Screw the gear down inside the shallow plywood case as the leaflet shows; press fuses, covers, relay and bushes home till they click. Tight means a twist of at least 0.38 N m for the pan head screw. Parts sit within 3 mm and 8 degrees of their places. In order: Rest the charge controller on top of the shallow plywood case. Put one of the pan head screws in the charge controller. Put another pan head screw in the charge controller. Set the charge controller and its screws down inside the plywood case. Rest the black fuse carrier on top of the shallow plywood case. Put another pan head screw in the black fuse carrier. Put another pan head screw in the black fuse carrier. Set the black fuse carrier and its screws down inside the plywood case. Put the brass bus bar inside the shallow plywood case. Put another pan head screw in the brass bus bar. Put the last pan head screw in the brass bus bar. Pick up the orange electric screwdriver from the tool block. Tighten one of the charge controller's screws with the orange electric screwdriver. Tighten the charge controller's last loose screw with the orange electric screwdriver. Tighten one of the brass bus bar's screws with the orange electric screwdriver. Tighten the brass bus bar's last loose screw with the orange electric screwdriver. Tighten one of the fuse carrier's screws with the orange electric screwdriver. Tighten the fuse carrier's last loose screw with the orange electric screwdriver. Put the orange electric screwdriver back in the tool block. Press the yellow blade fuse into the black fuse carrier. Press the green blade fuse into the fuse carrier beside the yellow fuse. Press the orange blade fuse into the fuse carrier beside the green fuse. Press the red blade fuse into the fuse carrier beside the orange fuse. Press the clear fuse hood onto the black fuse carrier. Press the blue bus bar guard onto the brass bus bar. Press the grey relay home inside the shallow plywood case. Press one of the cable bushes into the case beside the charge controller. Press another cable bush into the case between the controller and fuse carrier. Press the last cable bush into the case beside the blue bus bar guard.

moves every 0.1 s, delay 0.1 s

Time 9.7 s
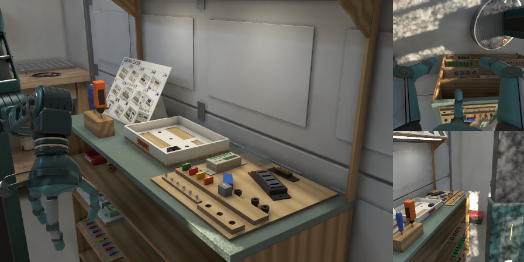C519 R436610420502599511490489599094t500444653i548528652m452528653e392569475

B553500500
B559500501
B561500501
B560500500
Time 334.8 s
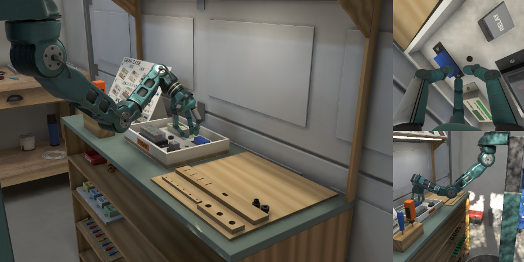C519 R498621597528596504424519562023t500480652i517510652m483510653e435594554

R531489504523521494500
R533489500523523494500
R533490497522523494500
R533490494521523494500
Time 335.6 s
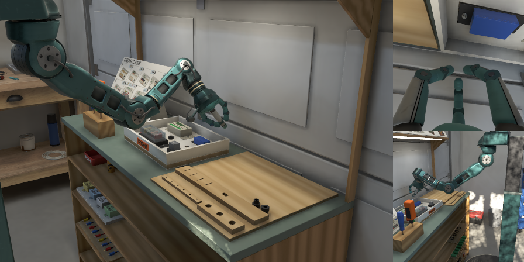C519 R527611593558575532482474595023t500480652i517510652m483510653e448590548

R532490478520526494500
R531490474519526495500
R530491471518526495500
R529491468518526495500
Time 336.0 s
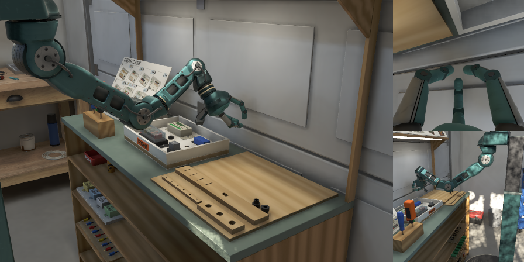C519 R541607582575561525515447584023t500480652i517510652m483510653e454589543

R527492466518526494500
R525493464518526494500
R523494462518526495500
R521494461518526495500
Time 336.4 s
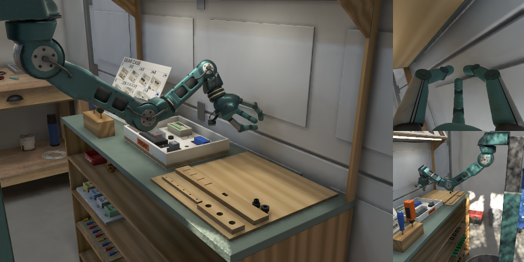C519 R553603566586550509537426556023t500480652i517510652m483510653e459588537

R519495459517527496500
R516497458517527496500
R513498457517527496500
R510500456517527496500
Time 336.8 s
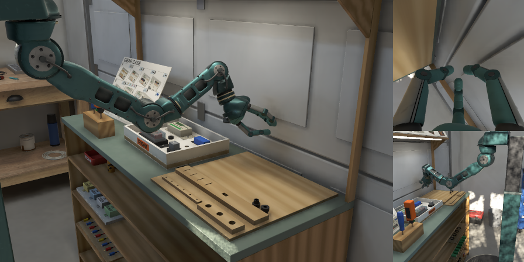C519 R560602547588545485547414517023t500480652i517510652m483510653e464587531

R509500456518527496500
R506502457518527496500
R504503458517527496500
R502504460517526497500
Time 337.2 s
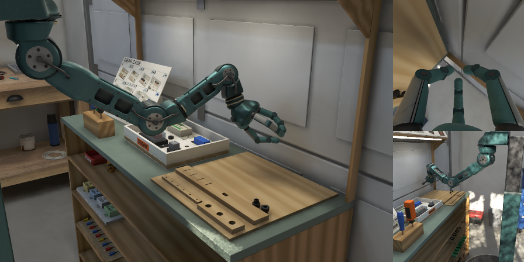C519 R562603527580547463540412475023t500480652i517510652m483510653e467587524

R500505461518526497500
R497506462518527497500
R496507463518527498500
R494508465518526498500
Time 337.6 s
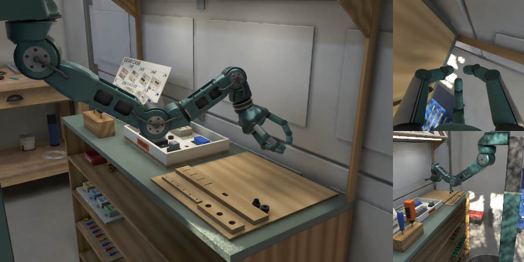C519 R561606510563557448520423440023t500480652i517510652m483510653e470586516

R493509468518526498500
R492510471519526499500
R491510473519526499500
R490510475519525499500
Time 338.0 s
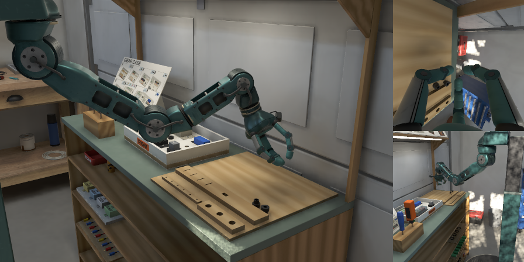C519 R557610497543571445490443419023t500480652i517510652m483510653e471586508

R489510477520525500500
R489510480520525500500
R489510483521525501500
R489510486521524501500
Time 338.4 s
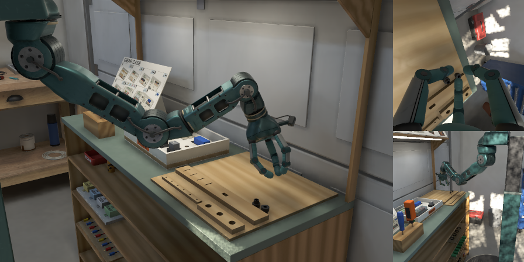C519 R552615489524587456458468415023t500480652i517510652m483510653e471587499

R488509488521524502500
R488510490521524502500
R488510492521523503500
R487511495520520504500
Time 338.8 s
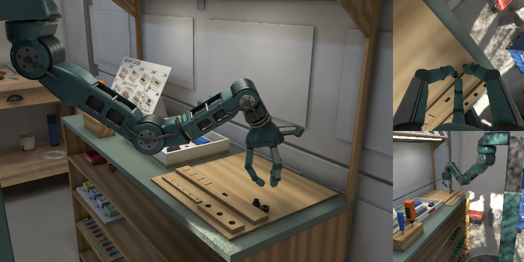C519 R547620485509598480430492429023t500480652i517510652m483510653e469589491

R487512497518518504500
R487515499513513504500
R488515501508507504500
R493509501
